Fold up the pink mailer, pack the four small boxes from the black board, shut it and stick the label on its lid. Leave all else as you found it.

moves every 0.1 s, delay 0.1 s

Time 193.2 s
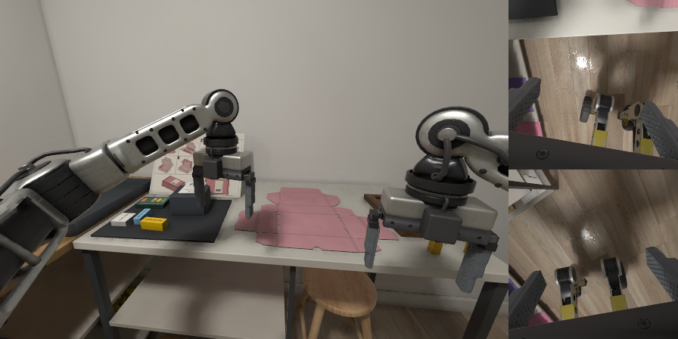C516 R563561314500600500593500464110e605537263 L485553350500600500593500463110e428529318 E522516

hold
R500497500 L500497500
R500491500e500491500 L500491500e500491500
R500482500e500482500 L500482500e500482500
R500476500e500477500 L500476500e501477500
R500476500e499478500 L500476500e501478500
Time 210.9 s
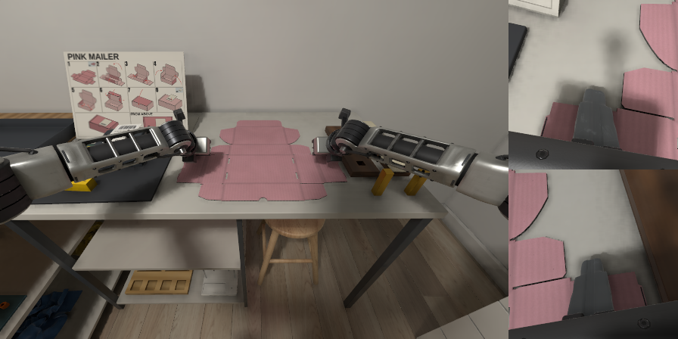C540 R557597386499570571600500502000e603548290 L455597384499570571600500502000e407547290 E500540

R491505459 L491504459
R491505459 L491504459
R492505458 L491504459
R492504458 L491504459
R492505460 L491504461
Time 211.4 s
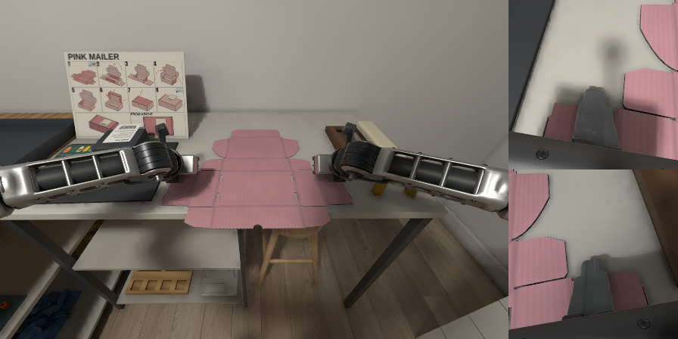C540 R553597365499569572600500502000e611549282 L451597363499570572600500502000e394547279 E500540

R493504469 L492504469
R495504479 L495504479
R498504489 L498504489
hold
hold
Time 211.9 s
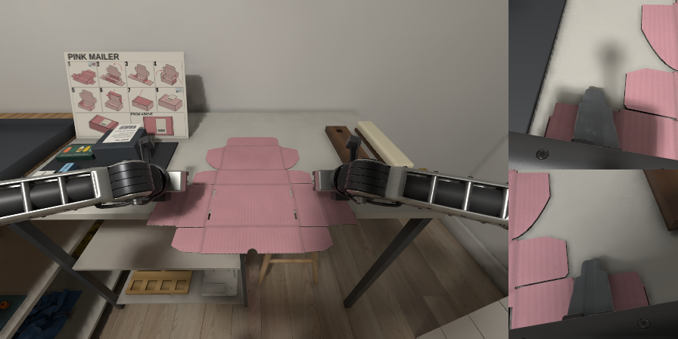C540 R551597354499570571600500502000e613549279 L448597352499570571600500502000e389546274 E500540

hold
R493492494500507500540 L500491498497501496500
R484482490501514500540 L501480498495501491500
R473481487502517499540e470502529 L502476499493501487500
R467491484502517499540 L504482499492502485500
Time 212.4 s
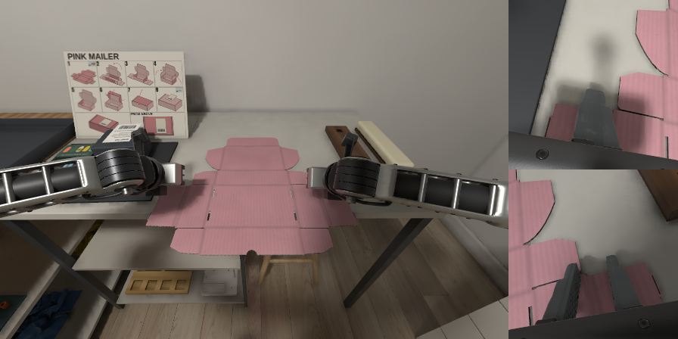C540 R545592350511569572599500486040e606550286 L449591351508574567599488501000e387543272 E500540

R463497481502517499540e453507532 L503486500492503484500
R463498480502517499540e449497532 L503486499492503483500
R463497481502517499530e445486531 L503485501492502483500
R463497481502517499500e441481527 L504486502492502483500
R462497480502516499500e439481521 L504487504492502483500
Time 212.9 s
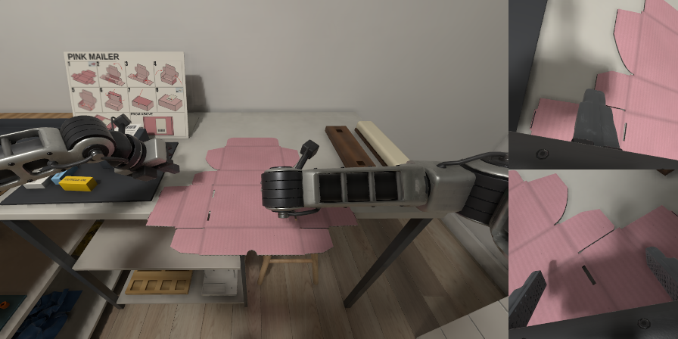C540 R525591340534566567590499456110e578547302 L451583352534576555591459501000e384539268 E500540

R462498480502514500500e441482514 L504488505492502483500
R464504482501509500500e448486507 L504488507492503483500
R468510485e459487503 L504489508492503483500
R481517491e475491501 L504490509492502483500
R493520497500499501500e488495500 L503491509492502484500e506505508
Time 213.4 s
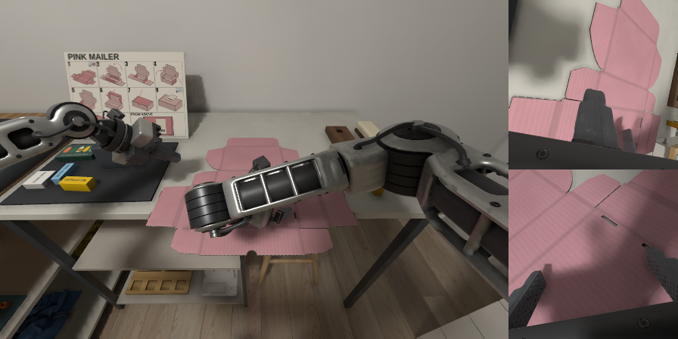C540 R508593331543564564583500444110e553539306 L453577356559569542574433505000e385541269 E500540

R500513500503499505500e498493500 L504491510492502484500
R500503500506499509500e504488501 L504491511492502483500
R501502499507498512500e511485502 L503492512492502483500
R501502499507497513500e511484502 L502492512492502483500
R501502500508495513500 L503491512492502483500
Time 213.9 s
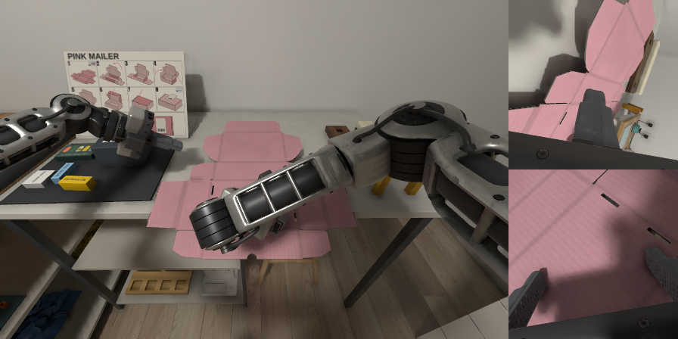C540 R508595331532562571583518447110e555532306 L454571362580552531550415514000e390545276 E500540

R501501500508494512500e510486500 L503491512492503483500
R501501501508493511500 L502492512492503483500
R501501501508492511500 L501492512492502483500
R501501501508491510500 L502492513492502484500
R500501501507492508500 L506492512492502485500
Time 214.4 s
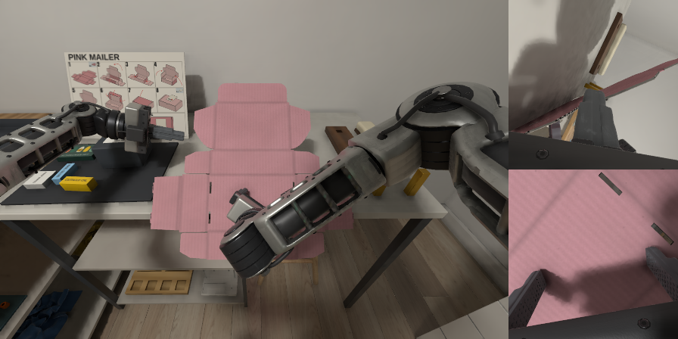C540 R508595330510555583583542462110e561529306 L455567368594528520522406525000e401551285 E500540

R500501502504495504500 L524495508495501490500
L540499504
L531501501
L511501501
hold
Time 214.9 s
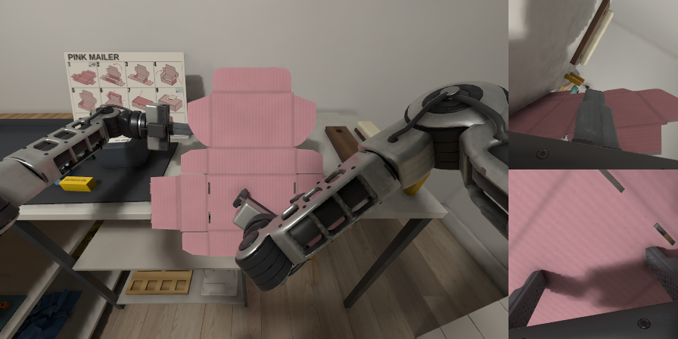C540 R508595330505552585583546467110e563529306 L467566370596520519514405529000e406553288 E500540

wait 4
L500501501
hold
hold
hold
L523501501
R500502503 L542501502
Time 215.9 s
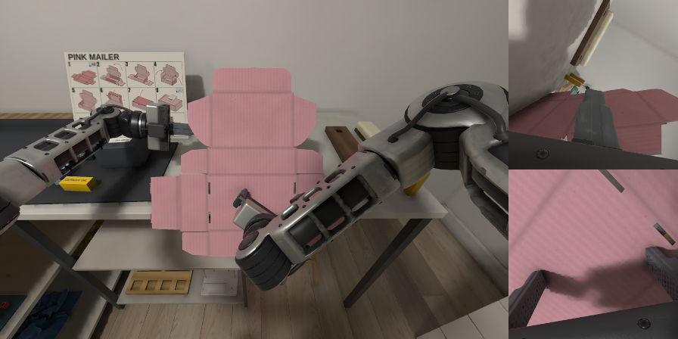C540 R509595330505553585583546467110e563529306 L470566370596520519514405529000e408553289 E500540

R500503504498503498500 L534501501
R500504505495506495500
R500505505493508492500 L500501501
R500506505492507491500
R500507505491507490500
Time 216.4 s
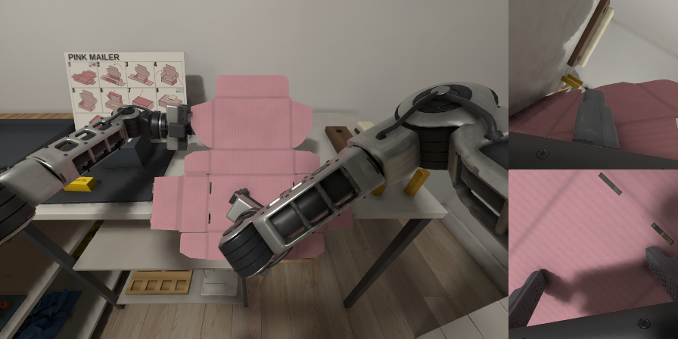C540 R508595330520558579583533455110e558529306 L479567371596521519515405529000e410554290 E500540

R500508505490506489500
R500509504489505487500
R500510503489504487500 L500503499
R500511502489502487500 L500516493499503498500
R500511501490501488500 L500529485497506497500
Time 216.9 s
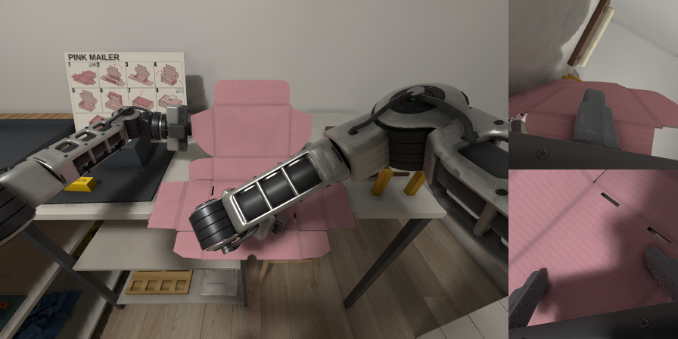C540 R508596331539563567583508444109e550529306 L479569369597519517514405529000e410556290 E500540

R500511500492500492500 L500523474492509499500e494506494
L499507464489510501500
L499502462489509506500
L499510467489508510500
L499514478492506514500
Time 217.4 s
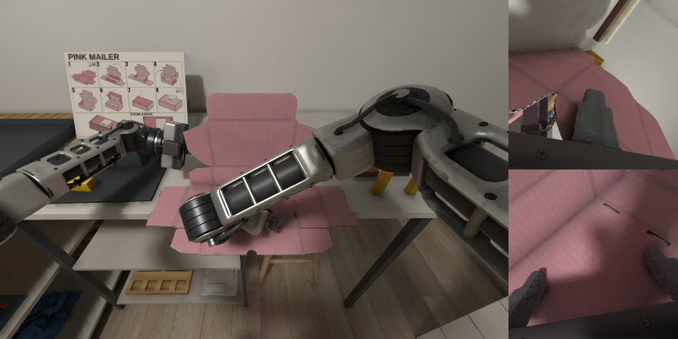C540 R508596332544563564583500444110e547529306 L479575353597526498524413542000e404556285 E500540

L499516486495505516500
L499517492496504516500
L499518495496504516500
L499518495499502517500
L499518494502500517500
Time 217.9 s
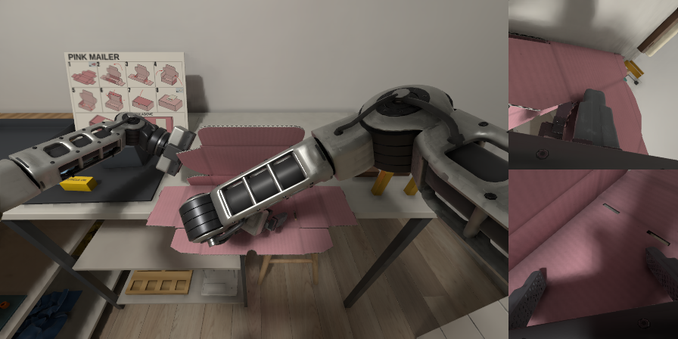C540 R508596332544563564583500444110e547529305 L478583347584552490551427546000e403549287 E500540

L498517492505499516500
L498516492506498514500
L499510495505498508500
hold
hold
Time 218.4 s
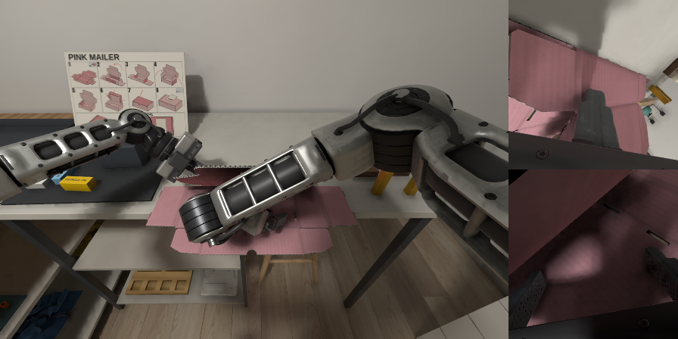C540 R508596332544563564583500444110e547530306 L478588344574568497562434542000e399546285 E500540

hold
L496500517504501500500
L492497534509501499500
L486503539507501498500
L480511533503501499500
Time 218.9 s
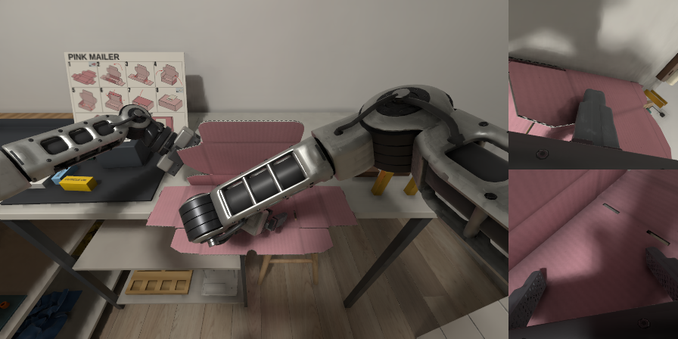C540 R508596332544563564583500444110e547529305 L474588355574567501562430536000e404547289 E500540

L471515521504501502500
L467512508507502504500e492497495
L476503488506501503500
L491493473504500502500
L507490466503499503500
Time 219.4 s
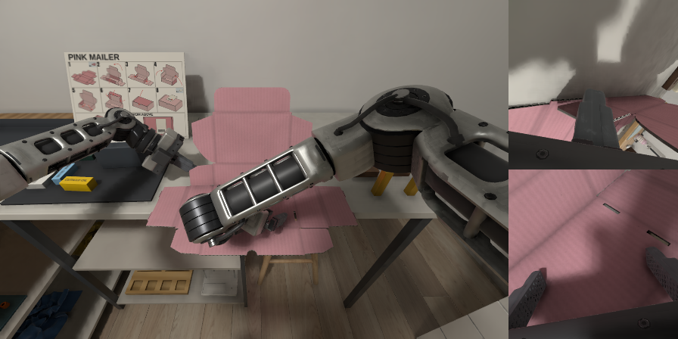C540 R508597332544563564583500444110e547530305 L463591354571570505566430529000e398546284 E500540

L519491469503498504500
L531493478504498504500
L537498488505498504500
L539505501507498504500
L533509508508498503500
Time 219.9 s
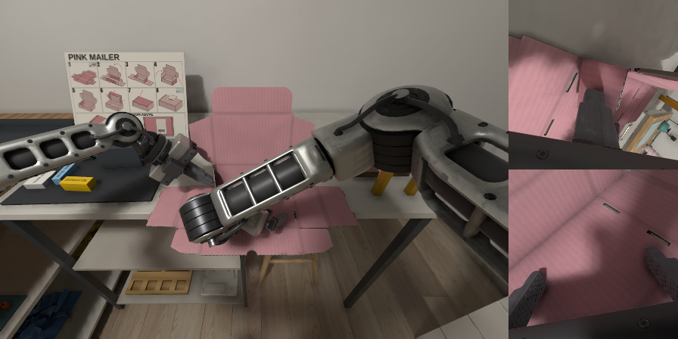C540 R508597332544563564583500444110e547530306 L478589345565574515570433525000e395543282 E500540

L508502497510503504500
R501508499496499500500 L480492481511509507500
R501500499493496500500 L462486473510509511500e471481472
R500492500490492500500 L458486471507507514500
R500490502488490501500 L458488468505505515500
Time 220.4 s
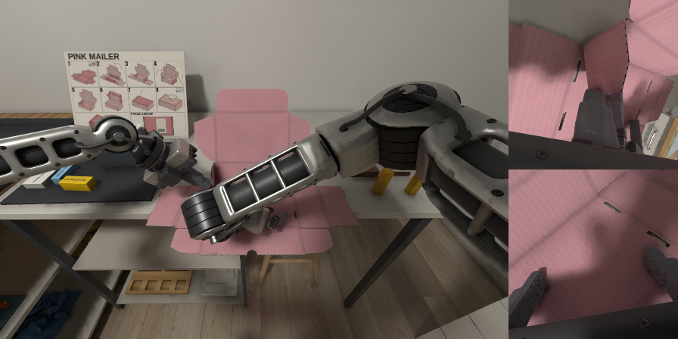C540 R508595331540567562586496448110e550527305 L469585335555581522582443506000e387536273 E500540

R499492503488488502500 L461491465503504516500
R499497504487487502500 L466496460501502518500
R499499506487488502500 L471500457499502519500
R499500506487488502500 L472502454499502520500
R499501506488488502500 L474503456499502519500
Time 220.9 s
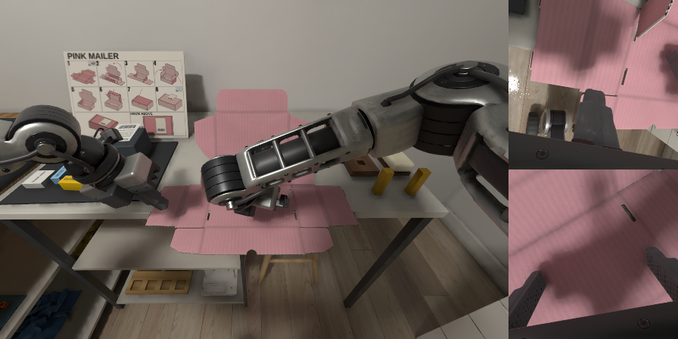C540 R507593334525582552595490471110e561523305 L452583313528593523596472500000e379532258 E500540

R500501506488487502500 L483502472499501512500
R500501506487487502500
R500501506487488502500 L499501499
R500501506488488502500
R499501506488487502500
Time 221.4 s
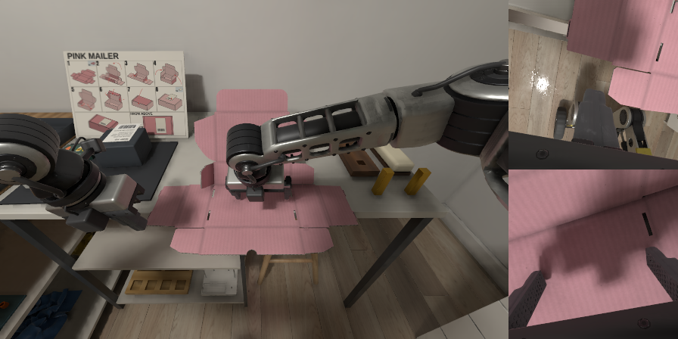C540 R507593337512593536599489496110e569523305 L448583306518596522598482500000e377531255 E500540

R500501505487487502500 L503501498499500501500
R500501505487488501500 L518505489499499505500
R500500505488488502500 L536510480498499508500e522497545
R500501504488487502500 L544513475497499510500e534496559
R501503504488488502500 L545514476498499510500
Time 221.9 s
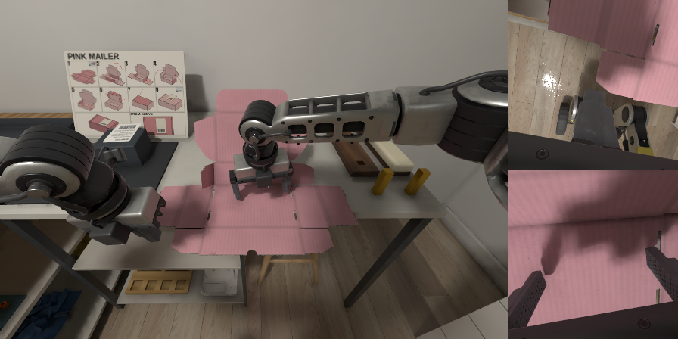C540 R507593339503599515598494521110e571526305 L460587299508598519600492501000e386531272 E500540

R500507503488488501500 L544521481502500507500
R500509502489489501500 L542528489506500504500
R500514500493493501500 L537532495510499502500
R501517500 L533531501514499500500
R501512500 L526527507517500500500
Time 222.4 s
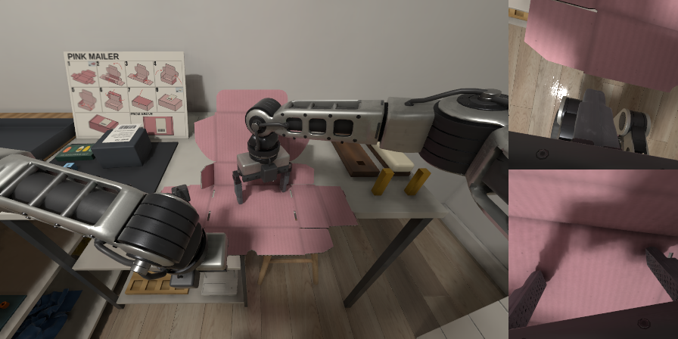C540 R507598340500600500593500536110e569531306 L481601295499595532600500502000e413540295 E500540

R500509500 L518521512517501500500
L509512510511501499500
L503504504504500499500
L500501502
hold
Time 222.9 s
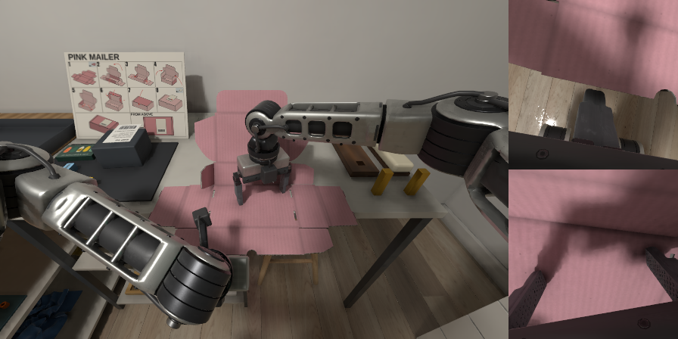C540 R507598341500600500593500536110e569531306 L486607298500588547600499502000e421545298 E500540

L499499503
L500490510503500500500
L501480518507500500500
L502470518
L501463518
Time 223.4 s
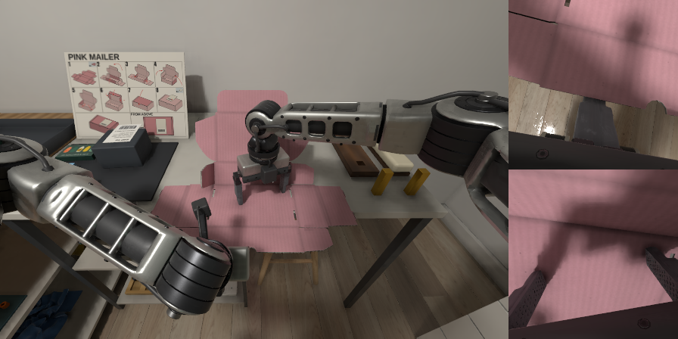C540 R507598341500600500593500536110e569531306 L486600303499585552600500502000e420540299 E500540

L501463524501500500500
L500470531
L500482538
L500492541
L500504537
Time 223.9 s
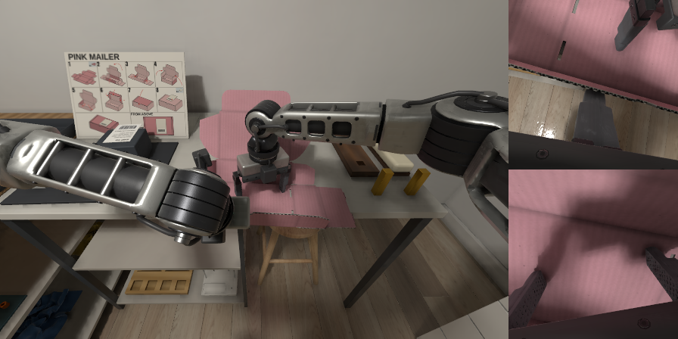C540 R507598341500600501593500536110e569531306 L486587318499585552600500502000e416531297 E500540

L499511529
L499511517
L498505504
L497496486
L494492470500500499500
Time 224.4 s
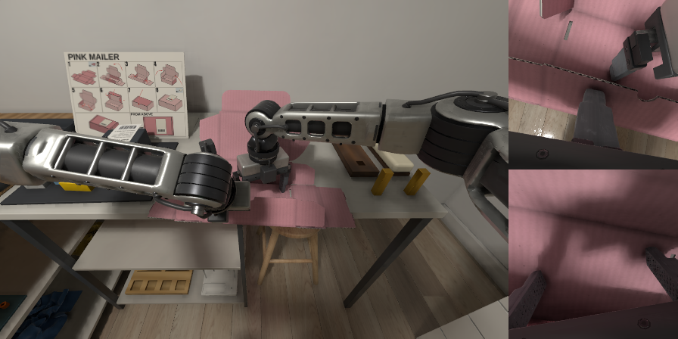C540 R507598341500600501593500536110e569531306 L486589323500585553600500501000e415532297 E500540

L487499467498502493500
L479508472495503487500
L471512478493504484500
L467511484492505484500
L466510490490505485500
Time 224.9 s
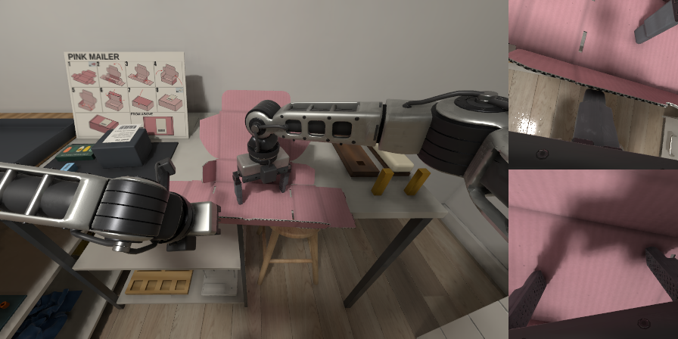C540 R507598341500600501593500536110e569531306 L474591309521587545597478497000e391535278 E500540

L468507497489505486500
L475501514490505486500
L486496529491504486500
L501494537491504486500
L515495536489505488500
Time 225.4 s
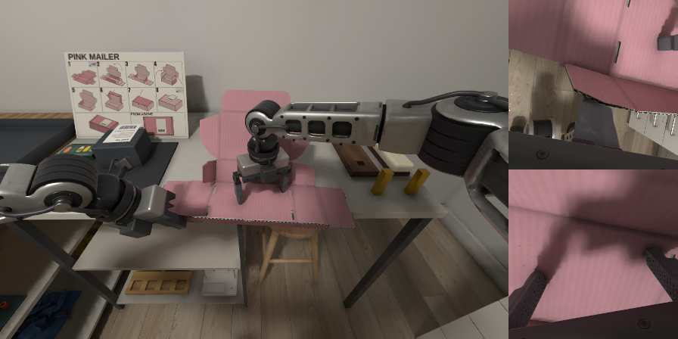C540 R507598341500600501593500536110e569531306 L464592318547584527588452495000e380535262 E500540

L528497529489505490500e521502536
L537500518489504492500e525503537
L541503503491503493500e524505531
L538506492493502495500
L509498499498500497500
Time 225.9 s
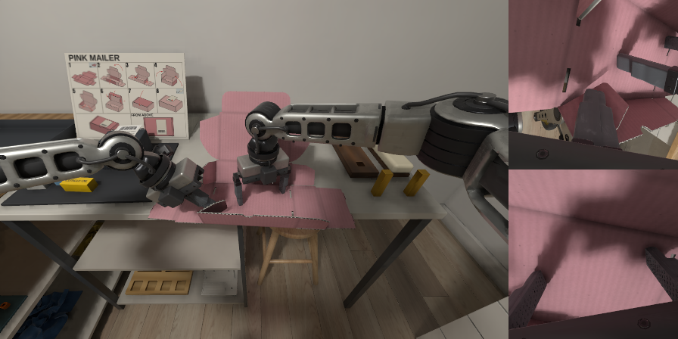C540 R507599341500600501593500536110e569531306 L482592325560579508580440499000e391537278 E500540

L478486511504499500500
L460480512507498503500
L457480503507497504500
L457488492506496504500
L459497482506496503500
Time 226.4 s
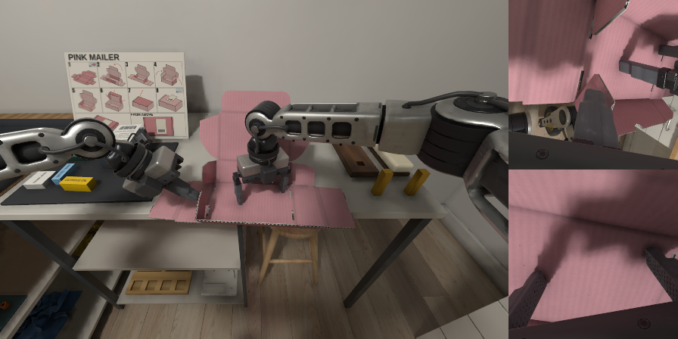C540 R507599341500600501593500536110e569532306 L464584326556580519582443497000e382534265 E500540

L462505475505496502500
L464509472504496502500
L465511471503495501500
L467511473503495501500
L479507483
